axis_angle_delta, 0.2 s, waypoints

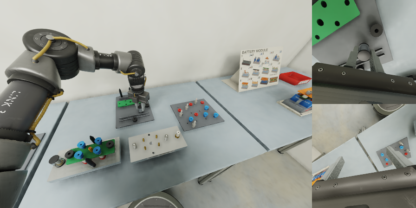R 340 -457 1211, 0 0 -100, 0 100 0, 110. L 579 105 900, 0 0 -100, -38 -92 0, 29. Base. Head 1 43. Camera 133 1 1351, 73 1 -68, 2 -100 0

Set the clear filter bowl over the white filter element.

right position: 0.0 0.0 0.0
left position: -0.2 -0.2 1.9; rotation: -0.04 -0.05 1.00 0.5; gripper: 0.0
head: -0.2 0.0
